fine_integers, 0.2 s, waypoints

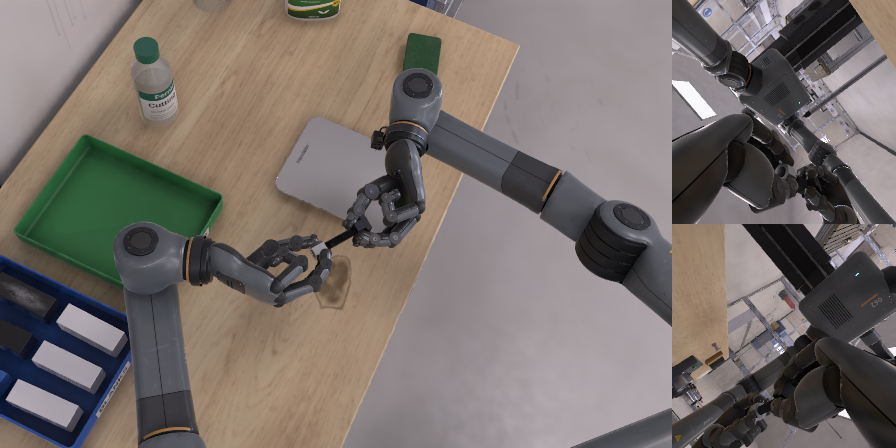R 497 192 251, -33 94 9, -93 -31 -21, 7, tips 17 37 123, 25 61 124, 6 61 124, -14 43 57. L 480 259 253, 23 -97 0, 97 23 -3, 12, tips 16 -33 123, 25 -61 124, 6 -62 124, -14 -42 57. Camera 88 456 1223, 39 -22 -89, -35 -93 8
49655,19170,25078,-14278,7973,13484,714,1711,3721,12292,2479,6115,12428,560,6056,12360,-1358,4313,5679,48024,25905,25337,10182,13265,-10633,1238,1642,-3273,12285,2482,-6139,12412,560,-6182,12435,-1350,-4227,5669

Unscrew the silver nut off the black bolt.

49714,19007,25170,-15839,3994,9585,35,2055,6008,11356,2379,4710,11926,460,5098,11927,-1349,4321,5681,47863,25921,25322,6879,16323,-14426,0,1850,-4995,11681,2381,-5279,12126,560,-5180,12031,-1335,-4192,5689
